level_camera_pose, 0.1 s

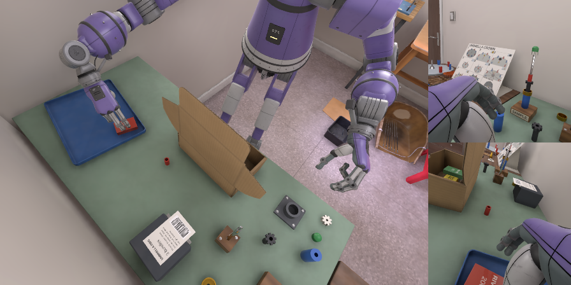R -263 614 467, 18 98 10, 47 0 -88, 79, tips 15 0 124, 24 93 125, 6 94 125, -10 40 66. L 375 512 229, -63 71 -33, -22 24 94, 54, tips 15 -12 124, 24 -81 125, 7 -81 126, -10 -40 66. Base. Camera 686, 9 85 52, 99 -11 0
R434653367518598510547500412079t500500500i500500500m500500500r500500500 L594628307437571467478524594054t500500500i500500500m500500500r500500500 B500500500

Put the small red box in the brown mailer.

R435658367518598510547500412069t500505500i500494500m500495500 Lm500499500
